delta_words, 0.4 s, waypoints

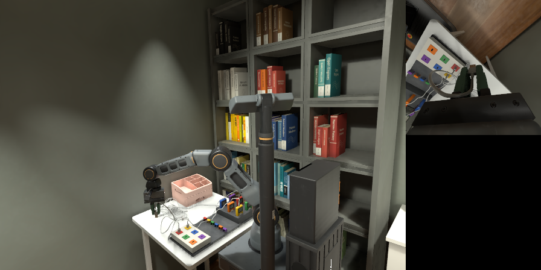R -261 549 1031, 2 99 -12, -99 0 -12, 15. Base. Camera 762, -1 18 98, 100 6 0

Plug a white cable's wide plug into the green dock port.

R right 64 down 49 away 14 tipnear 2 ccw 29 close 9 B500500500
